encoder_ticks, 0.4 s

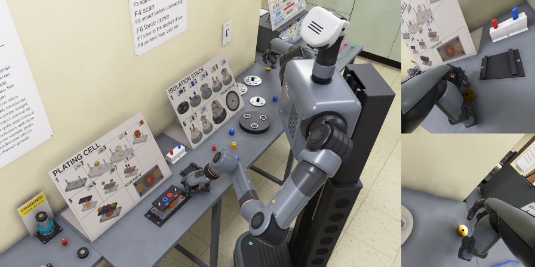R joints -41 51 47 49 69 -38 -1, -41 -883 36, 0 0 -100, 25 -97 0, 24, tips 17 19 108, 26 74 109, 6 44 75, -13 40 67. L joints 38 37 -85 110 2 -73 90, 445 -11 2, 0 0 -100, -99 13 0, 23, tips 17 -19 107, 26 -73 109, 6 -44 74, -13 -40 67. Torso joints 755. Base. Camera 505 948 1167, -6 -74 -67, -100 8 0
1582,2626,2580,2609,2832,1614,2038,24,17,19,108,26,74,109,6,44,75,-13,40,67,2482,2465,1077,3304,2073,1223,3073,23,17,-19,107,26,-73,109,6,-44,74,-13,-40,67,755,0,0,2048

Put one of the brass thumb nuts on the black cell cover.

1582,2626,2580,2609,2832,1614,2038,23,17,19,108,26,74,109,6,44,74,-13,40,66,2481,2464,1076,3304,2070,1224,3074,20,17,-22,107,26,-71,109,6,-44,74,-13,-40,67,755,0,0,2048
